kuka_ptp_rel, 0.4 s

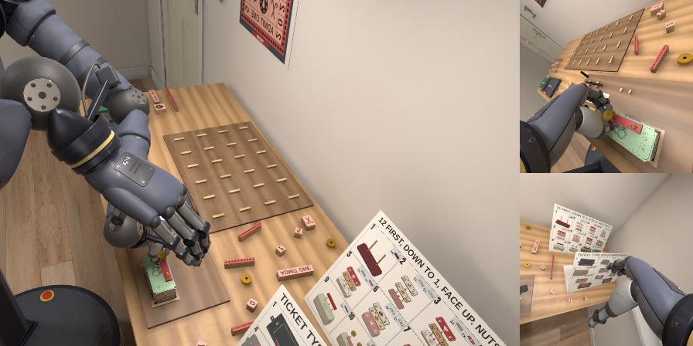R joints 71 44 -49 108 54 -97 47, 572 -215 466, 0 0 -100, 100 0 0, 96, tips 15 -12 123, 21 106 124, 4 106 125, -13 107 122, -28 104 102. L joints 51 2 -92 70 40 -109 157, 453 43 74, 0 0 -100, -9 -100 0, 16, tips 16 -32 124, 24 -65 125, 6 -62 124, -10 -40 63, -21 -40 57. Torso joints 851. Base. Camera 730 -554 882, -8 77 -64, 98 18 10

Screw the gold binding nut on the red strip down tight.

R: PTP_REL {A1 -0.02, A2 0.00, A3 -0.01, A4 -0.08, A5 -0.01, A6 0.05, A7 -0.06}
L: PTP_REL {A1 2.33, A2 4.12, A3 -7.04, A4 9.75, A5 -5.86, A6 5.37, A7 -11.31}
L: GRIP(1.3)
L: SET_thumb({thumb_x -0.6, thumb_y 4.4, thumb_z 2.2})
L: SET_index({index_x -0.5, index_y 0.2, index_z 0.0})
L: SET_middle({middle_x 0.6, middle_y 0.0, middle_z 1.1})
L: SET_ring({ring_x 0.1, ring_y 0.0, ring_z -3.7})
L: SET_little({little_x 0.6, little_y 0.0, little_z -1.4})
